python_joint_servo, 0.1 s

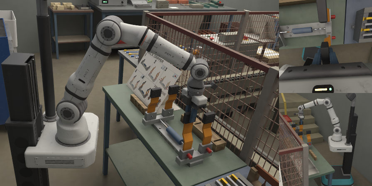R joints 12 19 94 0 67 -35, 570 -108 1066, 1 0 -100, 39 -92 1, 21. Torso joints 461. Base. Camera 236 -1028 1657, 10 88 -46, 99 -7 9
arm.servo_j([0.208, 0.326, 1.643, -0.003, 1.164, -0.609])
arm.gripper.move(0.021)
torso.move(0.461)
base.move(0.000, 0.000, 0.000)

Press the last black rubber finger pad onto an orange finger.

arm.servo_j([0.210, 0.333, 1.651, -0.003, 1.150, -0.611])
arm.gripper.move(0.000)
